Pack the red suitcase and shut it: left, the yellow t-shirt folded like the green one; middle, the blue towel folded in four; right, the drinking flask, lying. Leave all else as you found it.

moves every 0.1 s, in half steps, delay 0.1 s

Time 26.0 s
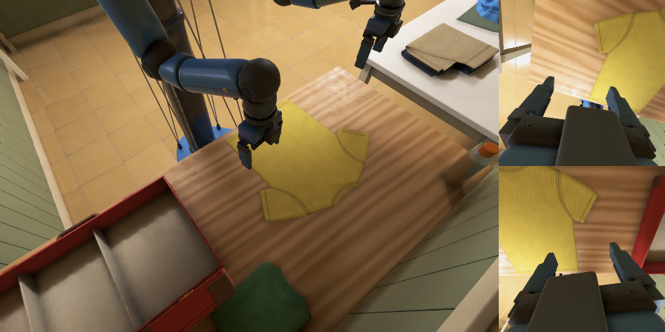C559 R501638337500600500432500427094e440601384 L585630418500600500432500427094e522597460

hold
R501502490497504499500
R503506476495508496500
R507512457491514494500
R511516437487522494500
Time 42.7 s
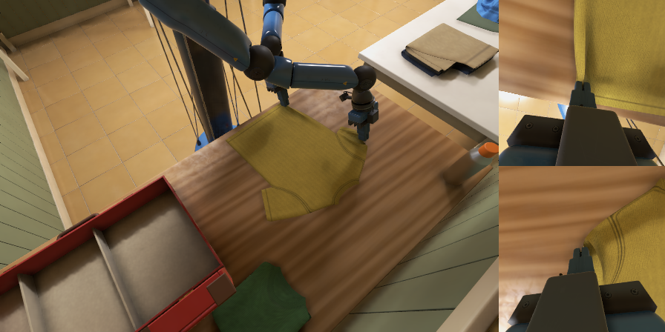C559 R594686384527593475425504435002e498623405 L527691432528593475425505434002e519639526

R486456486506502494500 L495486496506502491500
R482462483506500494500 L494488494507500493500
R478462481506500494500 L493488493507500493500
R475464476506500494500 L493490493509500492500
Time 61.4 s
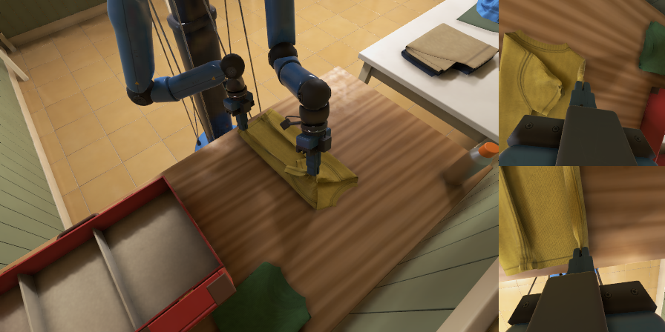C559 R487685397508596474425489435003e405647408 L542667339507588453427472437002e523642442

R512502511498500504500 L535510532494500506500
R512504511498500504500 L537512531494500506500
R512504511497500502500 L534514530494498506500
R512504511497498502500 L533518528494498506500
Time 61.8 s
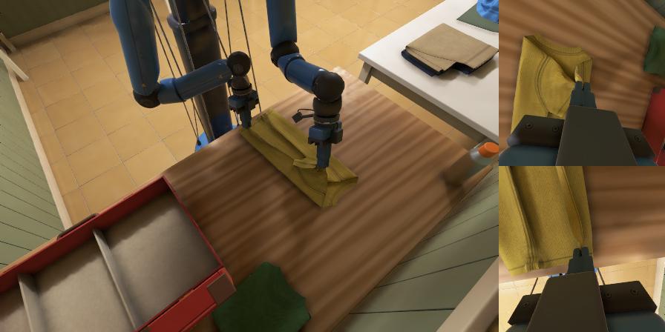C559 R489686400505596473425486435003e409648407 L549669345503586450429467438002e525645447

R511508509496500505500 L533524528494500506500
R511510509496500505500 L532530527494500506500
R511510509498500504500 L528532525494500506500
R507510507498500504500 L522536519494500509500
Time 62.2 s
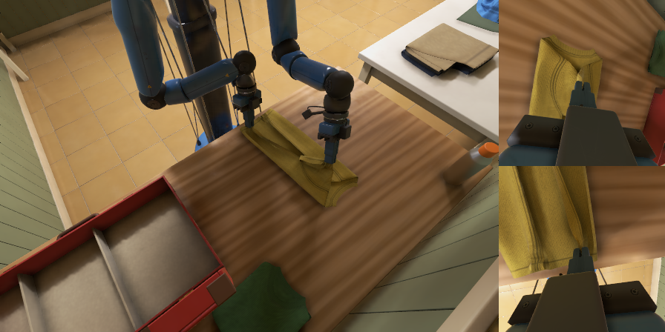C559 R492688402502595470426482435003e414650406 L557675352499584446431460440002e526647455

R506512506496500505500 L517538515494500509500
R505514504495500503500 L514542514493500507500
R502514503497500502500 L512544511493500507500
R502512503498500504500 L507538507494500506500
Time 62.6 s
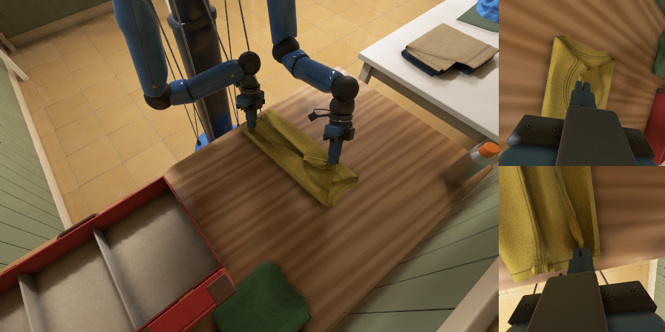C559 R493690403500595467426478436003e417650406 L561683355494581442433454442002e526648459

R501510502 L503528505
L502514503
R500502500
L500500500498500501500
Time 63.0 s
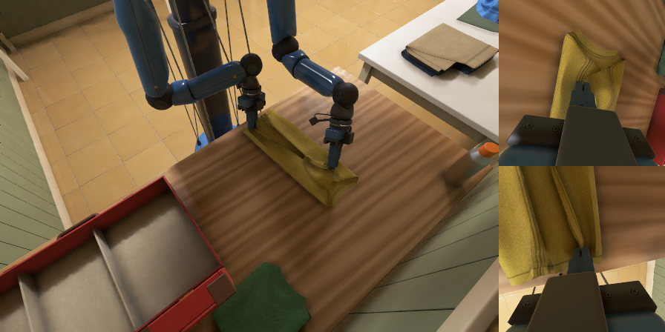C559 R494692404498594466427476436003e418650406 L562689357492580440434451443002e526648460

hold
hold
hold
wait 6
R500500500504500495522 L500496500509500492523
